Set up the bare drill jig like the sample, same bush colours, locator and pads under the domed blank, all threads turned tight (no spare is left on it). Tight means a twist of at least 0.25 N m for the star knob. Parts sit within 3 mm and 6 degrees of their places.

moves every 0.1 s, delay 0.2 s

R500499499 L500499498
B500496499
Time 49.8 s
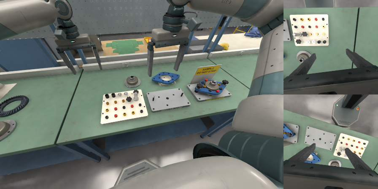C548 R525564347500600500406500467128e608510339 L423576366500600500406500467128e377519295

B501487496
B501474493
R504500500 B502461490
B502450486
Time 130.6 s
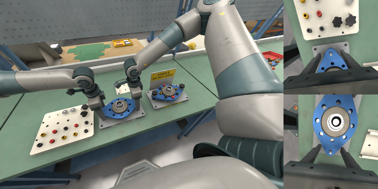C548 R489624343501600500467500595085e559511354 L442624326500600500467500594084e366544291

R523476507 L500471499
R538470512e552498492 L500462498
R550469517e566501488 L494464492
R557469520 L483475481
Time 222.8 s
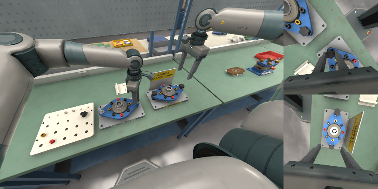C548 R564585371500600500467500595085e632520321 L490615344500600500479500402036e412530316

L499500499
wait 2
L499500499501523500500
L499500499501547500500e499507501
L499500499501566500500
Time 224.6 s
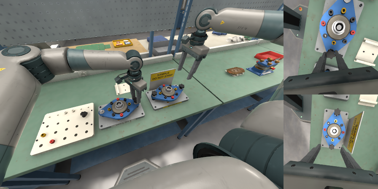C548 R563585371500600500467500595085e632520322 L490615344500600500447500585036e410539317

L499500499501572500500e498507500
L499500499501573500500
L499500499501573500500
L499500499500572500500e499505500
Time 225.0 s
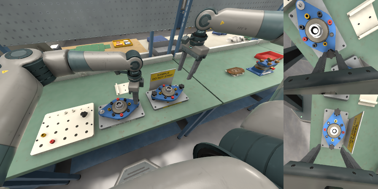C548 R563585371500600500467500595085e632520322 L490615344500600500527500596036e410541317

L499500499500572500500
L499500499500572500500
L499500499500572499500e499505500
L499500499500572499500
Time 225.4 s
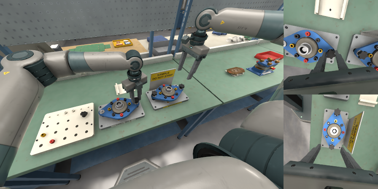C548 R563585371500600500467500595085e632520322 L490615344500600500584500554036e410542317

L499500499501570500500
L499500499500560500500
L499500499500547500500
L499500499500531500500
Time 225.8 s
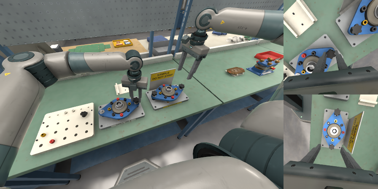C548 R563585372500600500467500595085e632520322 L490615344500600500597500474036e409543317

L499500499500518500514
L499500499500509500500
hold
hold
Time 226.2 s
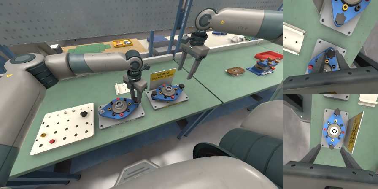C548 R563585371500600500467500595085e632520322 L490615344500600500576500435050e409544317

L500499499500496499500
L500499499500476499500e500498500
L499499499500454500500
L499499499500437500500
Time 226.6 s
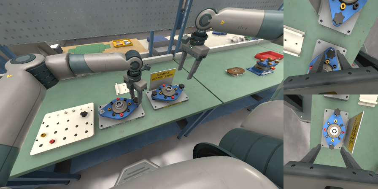C548 R564585371500600500467500595085e632520321 L490616344500600500575500434050e409544317

L500499498500430500500e501496500
L500499498500428500500
L500499499500428500500
L499499499500428500500e501496500
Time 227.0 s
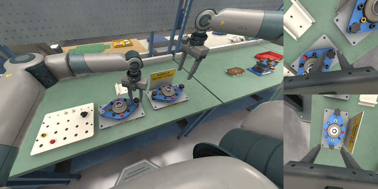C548 R564585371500600500467500595085e632520321 L490616344500600500600500498050e409543317

L499499499500428500500
L499499498500428500500
L500499498500428500500e501497500
L500499498500428500500
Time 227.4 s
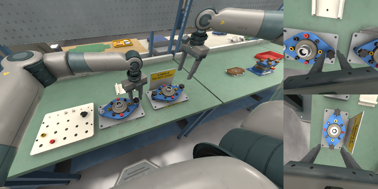C548 R564585371500600500467500595085e632520321 L490616344500600501576499565050e409542317

L500499499500428500500e502494500
L500499499499428499500
L499499499500428499500e502494500
L499499499500428499500
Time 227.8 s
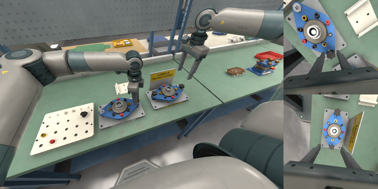C548 R564585371500600500467500595085e632520321 L490616344500600501493499600050e410540317

L499499499500428500500
L500499499499428500500e502495500
L500499499499428500500
L499499498499428500500e504491500
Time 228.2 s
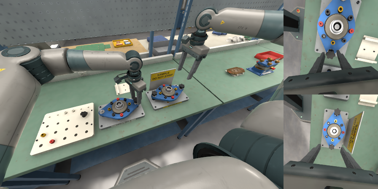C548 R564585371500600500467500595085e632520321 L490616344500600501421500562050e410538317

L499499498500428500500
L499499498500428500500
L500499499500428499500
L499499499500428499500e501492499
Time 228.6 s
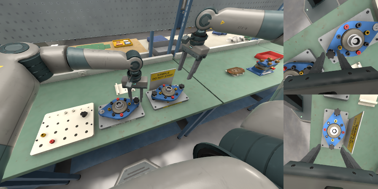C548 R564585371500600500467500595085e632520321 L490616344500600500400500494050e411535317

L499499499500430500500
L499499498500440500500
L500499498500453500500
L499499499500469500500
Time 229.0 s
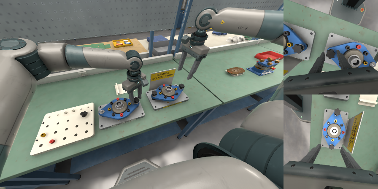C548 R564585371500600500467500595085e632520321 L490616344500600500437500422050e411532316

L499499499500482500500
hold
hold
hold
